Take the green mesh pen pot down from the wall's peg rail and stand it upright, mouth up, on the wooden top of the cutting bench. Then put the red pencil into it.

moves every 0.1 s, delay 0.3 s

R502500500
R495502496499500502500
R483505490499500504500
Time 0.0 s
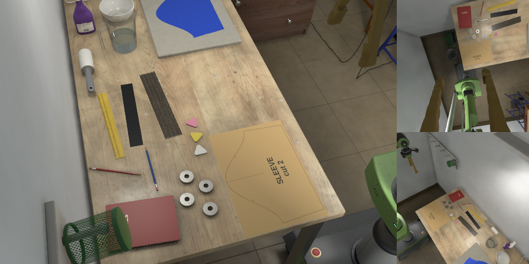C553 R566620386500600501474499597096e672638409

R472509483499500505500
R465512478498500507500
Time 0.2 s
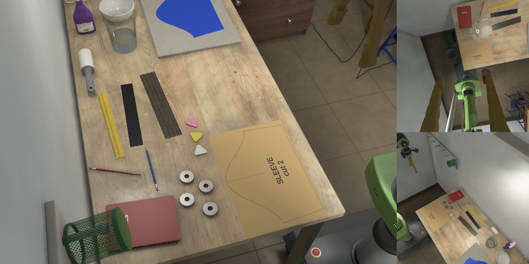C553 R566620386500600501474499597096e672638409

R462513476497500508500
R461514476497500509500
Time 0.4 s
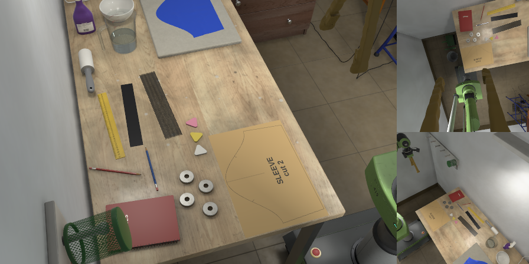C553 R561622383496600500474499597096e671638408

R458515475497500509500
R459514474497500509500
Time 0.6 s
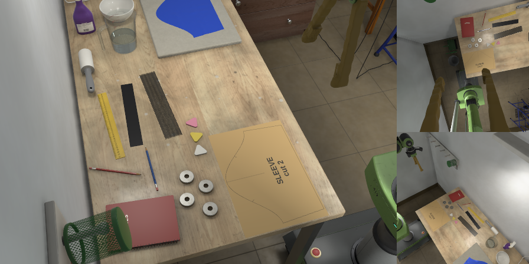C553 R552625378491600498474499597096e668638407

R458514474497500509500
R459514475497500510500
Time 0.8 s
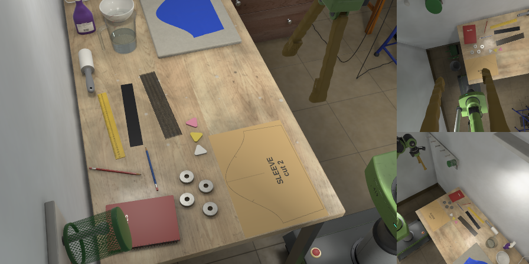C553 R543628373485599497474499597096e666639406

R459514475497500510500
R459513475497500510500
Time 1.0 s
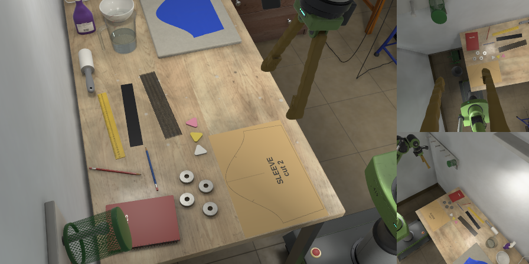C553 R534631367479598495474500597096e662640404

R458513475497500509500
R459513475497499509500
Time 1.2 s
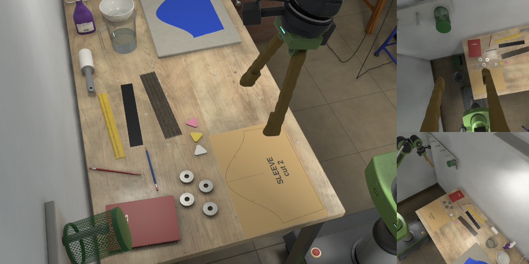C553 R524635362473596493474500597096e659641403

R459514475497499509500
R459514474497500510500
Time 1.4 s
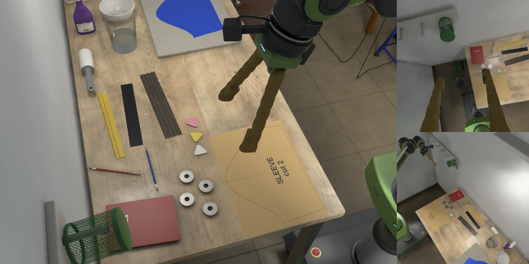C553 R515638356467594492475500597096e656642401

R459515475497500509500
R459517476497500509500
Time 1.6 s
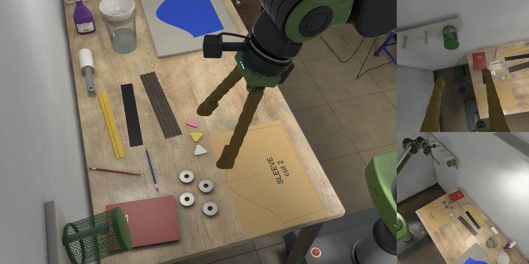C553 R506641351461592490474500597096e652643399

R460520477498500508500
R462521478498500507500
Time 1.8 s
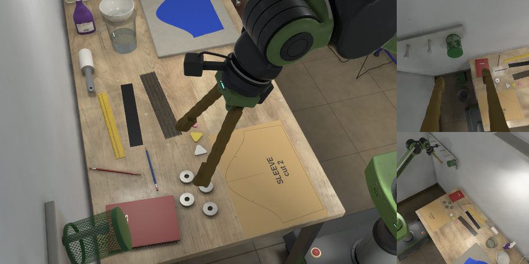C553 R496645345455589488474500597096e648645397

R464524482498500506500
R468526487499500504500
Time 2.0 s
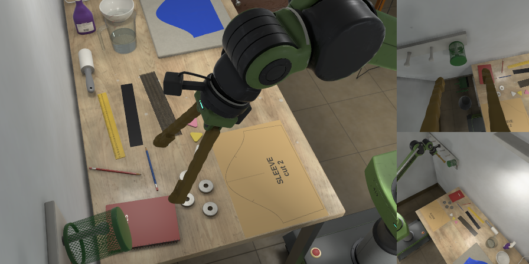C553 R487649340450586486474500597096e644647395

R476523490499500503500
R481521492
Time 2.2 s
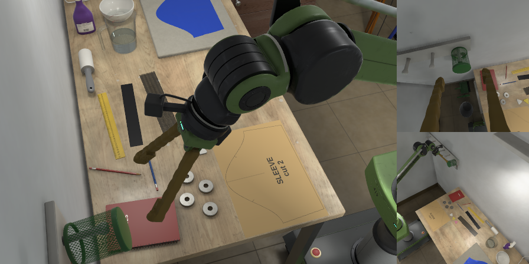C553 R478654335446583486474500597096e640649393

R490513497
R497505499
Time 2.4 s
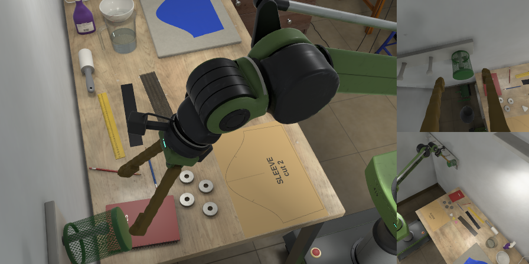C553 R471660333444582485474500597096e636651391

hold
hold
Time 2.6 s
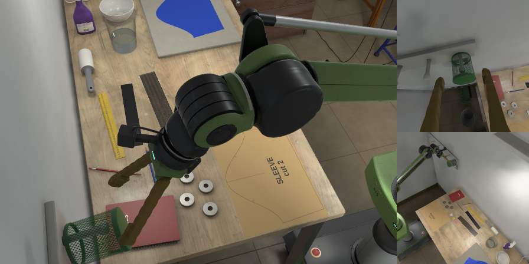C553 R467664331443581485474500597096e634652390

hold
hold
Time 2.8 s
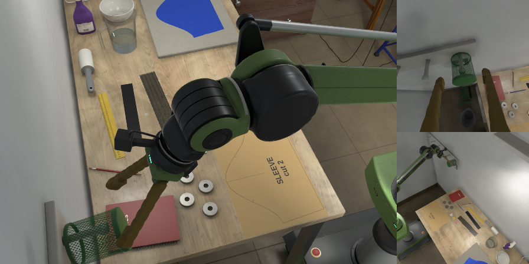C553 R467665331443581485474500597096e633653390

hold
R502497501
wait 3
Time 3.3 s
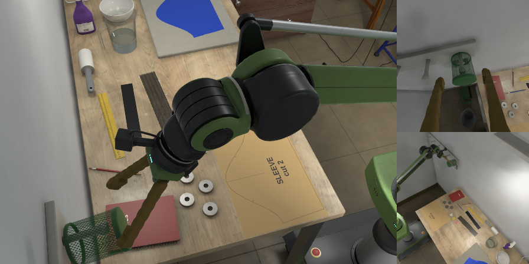C553 R467665331443581485474500597096e634653390

R496506499
R490515497
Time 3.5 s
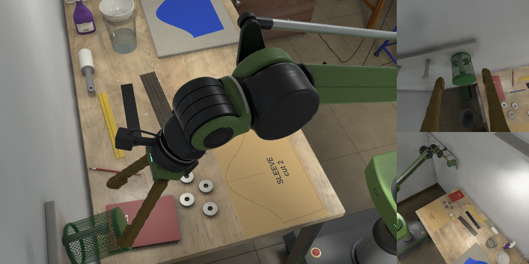C553 R467665331443581485474500597096e634653390

R485521495
R485522495
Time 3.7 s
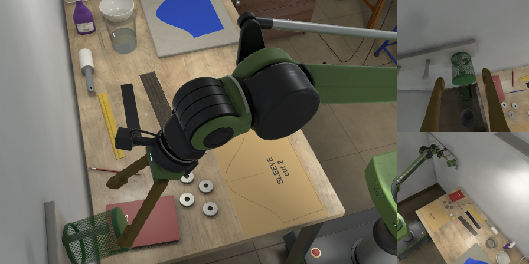C553 R467665331443581485474500597096e634653390

R485522495
R485521495
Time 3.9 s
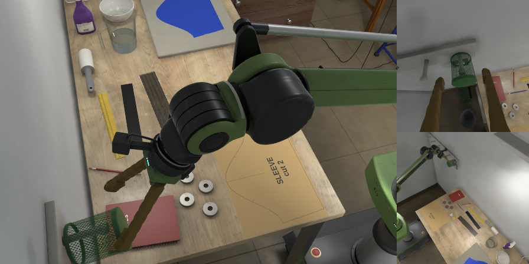C553 R465668330443581485474500597096e632653390

R489516496
R493511498
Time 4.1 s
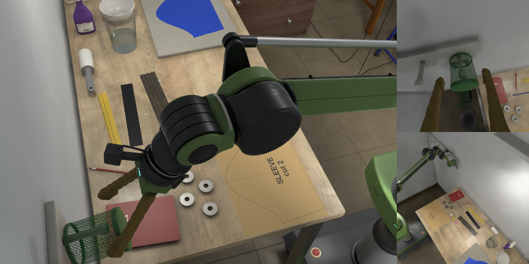C553 R461673329443581485474500597096e630655389

R496505499
hold
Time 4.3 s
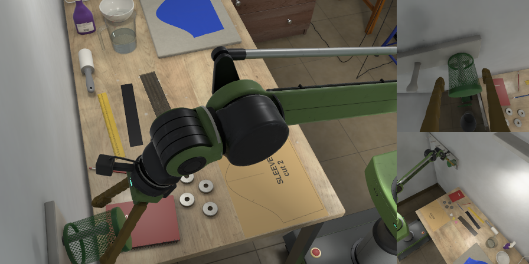C553 R457679328443581485474500597096e627657388

hold
R502498500500500500460
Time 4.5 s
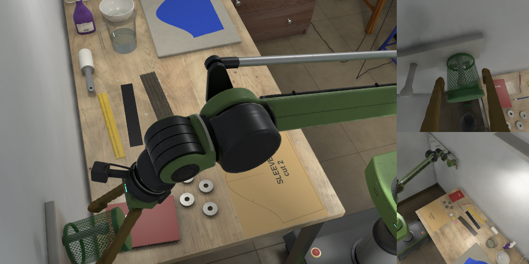C553 R455682328443581485474500597096e626658387

R502498500500500500460
R501498500500500500460
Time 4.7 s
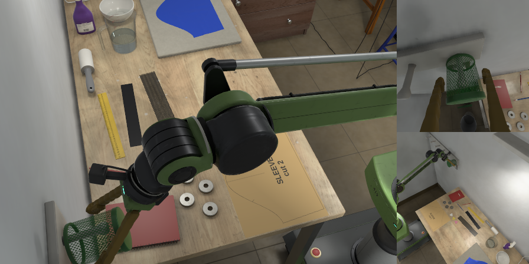C553 R455682327443581485474500597096e625658387

R501498501500500500460
R501499501500500500460
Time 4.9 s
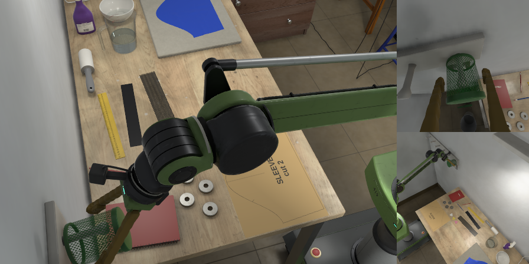C553 R455682327444581485474500597096e625658387

R502499501500500501490
R501499500500500501490
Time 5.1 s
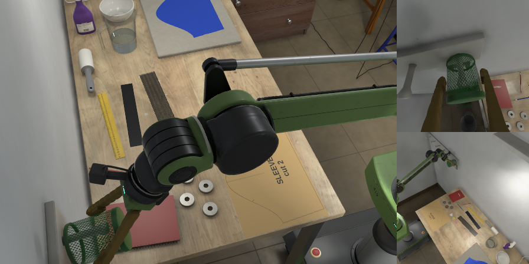C553 R455682327444581485474500597084e625658387

R501499500500500500490
hold
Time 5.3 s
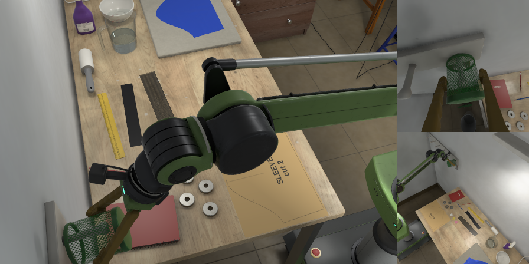C553 R455682327443581485474500597082e625658387

hold
hold
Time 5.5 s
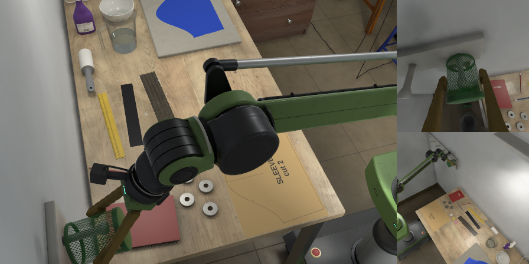C553 R455682327443581485474500597081e626658387

hold
R508490502
R517482505
R528481508
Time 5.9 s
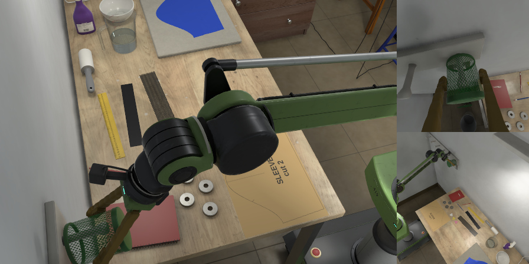C553 R455682327443581485474500597081e625658387

R536485510
R543487512
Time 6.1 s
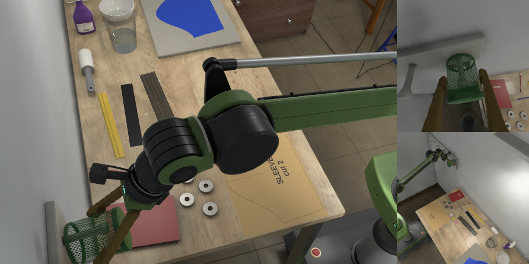C553 R456681328443581485474500597081e626657388

R547487514
R546490518
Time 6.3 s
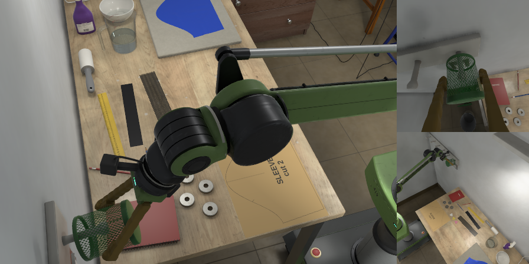C553 R461677329443581485474500597081e632654389

R543494523
R534502534500500500500
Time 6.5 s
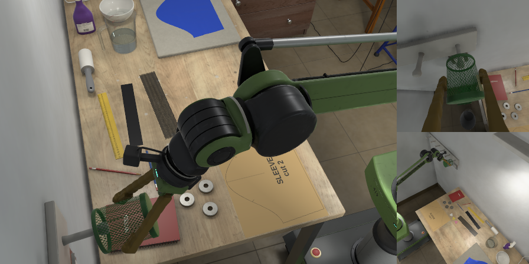C553 R470675332443581485474500597081e642648393

R523510543
R516515549500500500500
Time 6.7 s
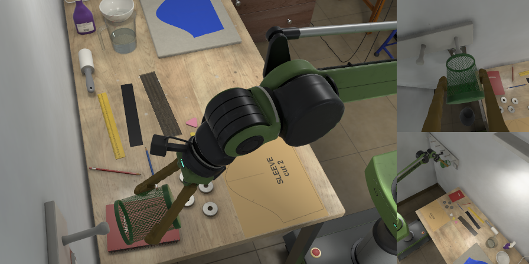C553 R480673335443580485474500597081e652643397

R512517550500501501500
R510519550500501501500
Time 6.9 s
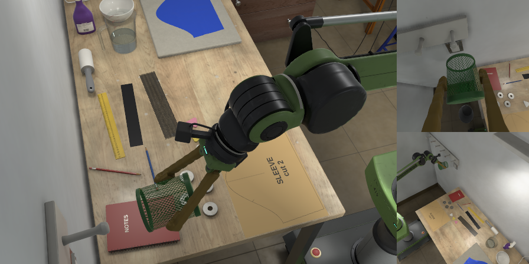C553 R488673342442580484474500597081e662640402

R510519551500500501500
R510518551
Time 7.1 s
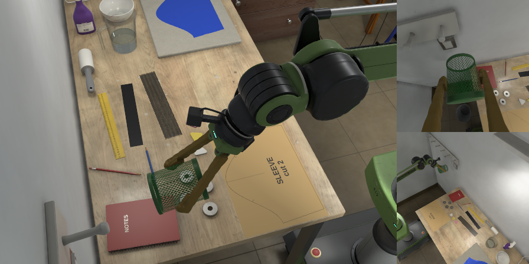C553 R491677352442580484473500596081e669638406

R510518550500501501500
R509519550
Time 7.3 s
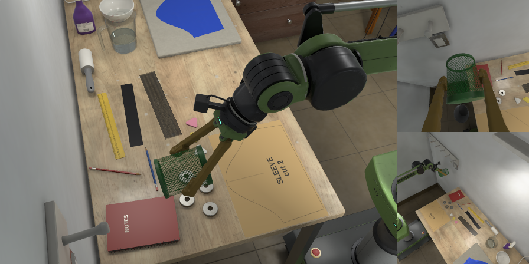C553 R493681363441579484474501597081e675637409

R510518551501500501500
R510518550501500501500
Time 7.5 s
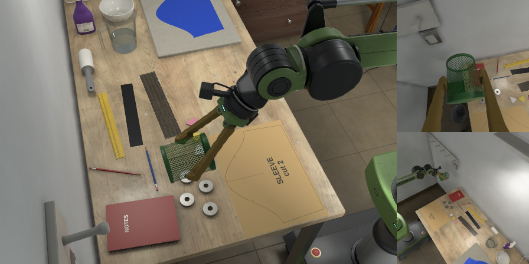C553 R495685374440578483473501596081e679637411

R510519551500501501500
R510519551500501501500
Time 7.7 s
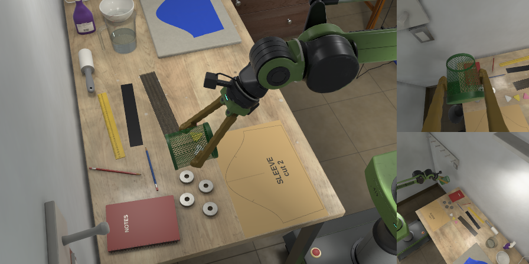C553 R497690385439578483474501597081e683636412

R509518549
R510518550501500501500
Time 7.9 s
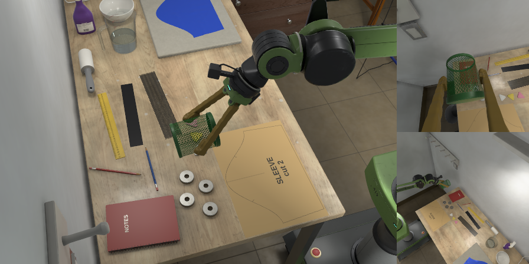C553 R499694396439577483473500596081e686636413

R510519550
R510518550500501501500
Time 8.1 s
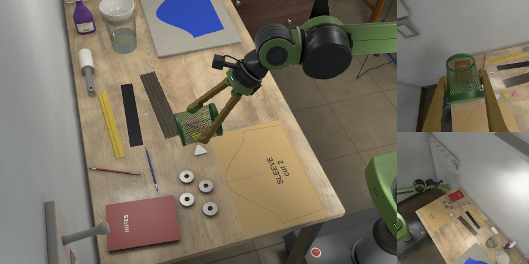C553 R501699407438576482474501596081e688636413

R509518551500501501500
R509519550500500501500
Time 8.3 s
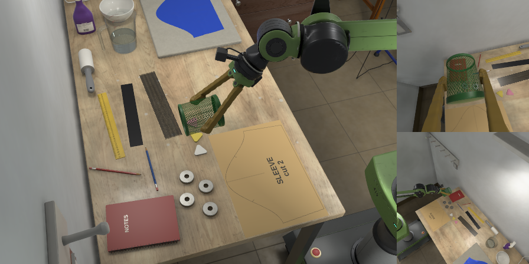C553 R503703418437576482474501596081e689636413

R510519550501500501500
R510519551501501501500
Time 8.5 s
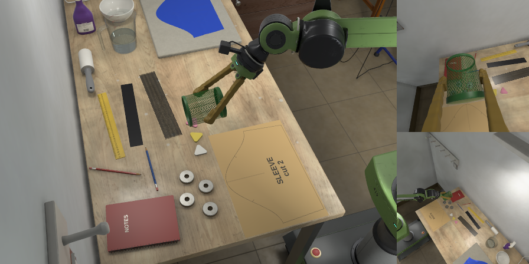C553 R505708428436575482474501596081e689636413

R510518550500501501500
R509519550
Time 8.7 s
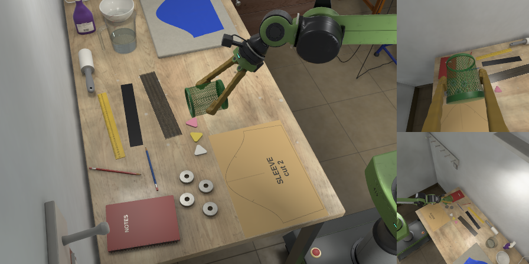C553 R507712439435574482473501596081e688636414

R510519550500500500500
R510519550500500501500
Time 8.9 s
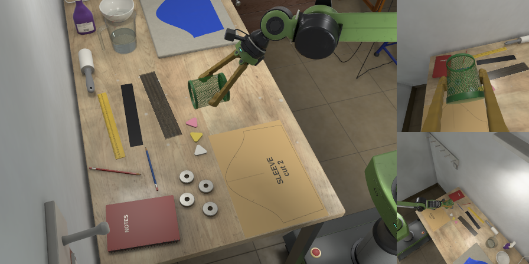C553 R509716450434573482474500596081e686636415

R510519551
R509519550501501501500
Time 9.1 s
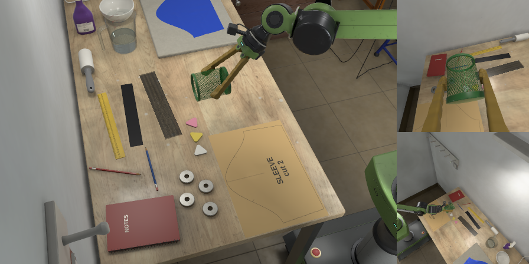C553 R511721461434573481474501596081e683637417

R509520549
R509523549500500501500
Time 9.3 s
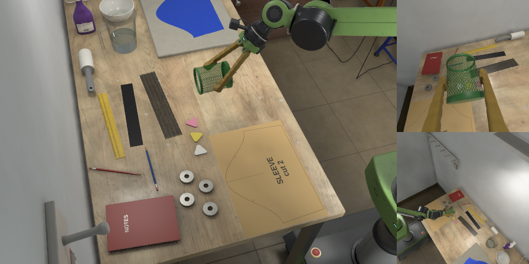C553 R513725472433572481473501596081e679637420

R509526547
R509531543500501500500
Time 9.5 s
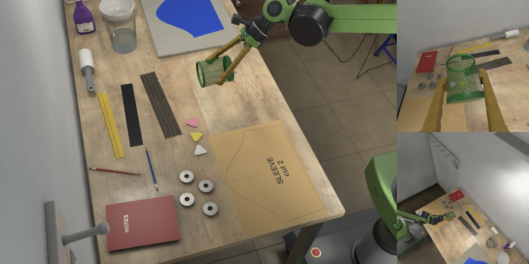C553 R515730483432571481473500596081e675638423

R508535538500501500500
R507540533
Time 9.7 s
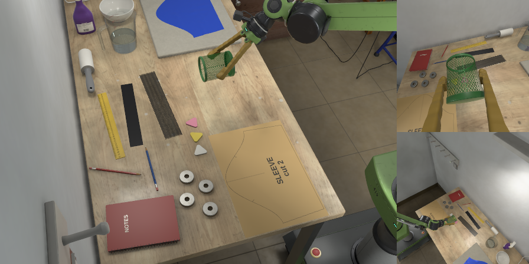C553 R517735493432570481473500596081e671639428

R506545528500500500500
R504546519
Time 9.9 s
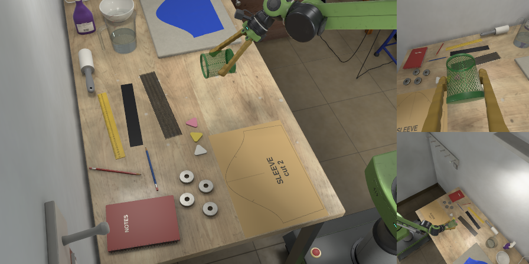C553 R518742503431570481474500596081e666641434

R503544512
R503538507
